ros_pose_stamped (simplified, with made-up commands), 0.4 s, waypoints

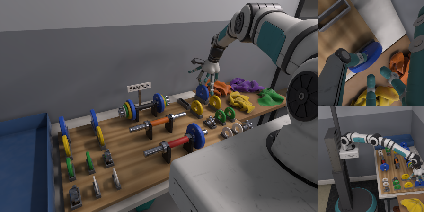R 759 -387 141, 27 0 -96, 1 -100 0, 36, tips 0 -26 147, 109 -35 133, 16 21 147, -15 21 146, -109 -35 133. Base. Camera -9 324 561, 76 -41 -50, -46 -89 1
pose: {position: {x: 0.7586, y: -0.3868, z: 0.1408}, orientation: {x: -0.991, y: -0.006, z: -0.137, w: 0.002}}
gripper: {position: 0.0364}
thumb: {thumb_x: 0.0000, thumb_y: -0.0260, thumb_z: 0.1468}
index: {index_x: 0.1086, index_y: -0.0350, index_z: 0.1331}
middle: {middle_x: 0.0157, middle_y: 0.0209, middle_z: 0.1468}
ring: {ring_x: -0.0154, ring_y: 0.0215, ring_z: 0.1461}
little: {little_x: -0.1086, little_y: -0.0351, little_z: 0.1331}
base: {forward: 0.0000, left: 0.0000, turn_left: 0.000}

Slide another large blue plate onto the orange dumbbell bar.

pose: {position: {x: 0.7580, y: -0.3857, z: 0.1331}, orientation: {x: -0.991, y: -0.006, z: -0.137, w: 0.002}}
gripper: {position: 0.0321}
thumb: {thumb_x: 0.0000, thumb_y: -0.0220, thumb_z: 0.1468}
index: {index_x: 0.1125, index_y: -0.0362, index_z: 0.1291}
middle: {middle_x: 0.0127, middle_y: 0.0179, middle_z: 0.1468}
ring: {ring_x: -0.0144, ring_y: 0.0195, ring_z: 0.1471}
little: {little_x: -0.1126, little_y: -0.0363, little_z: 0.1291}
base: {forward: -0.0001, left: -0.0002, turn_left: 0.000}
